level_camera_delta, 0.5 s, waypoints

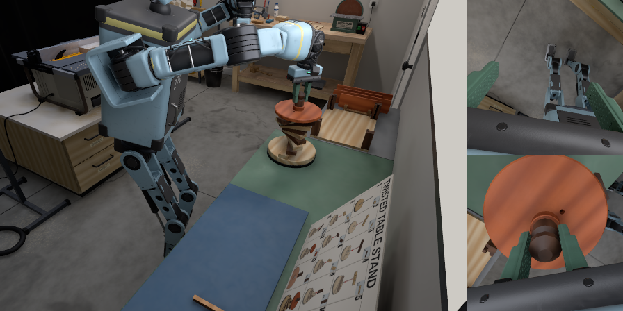R 259 439 1011, 0 100 0, -93 0 -36, 33. L 50 336 1300, 1 100 0, -13 0 -99, 110. Base. Camera 687, 2 57 82, 100 -3 0

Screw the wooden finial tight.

R499500501500564500490 L500500499 B500500500
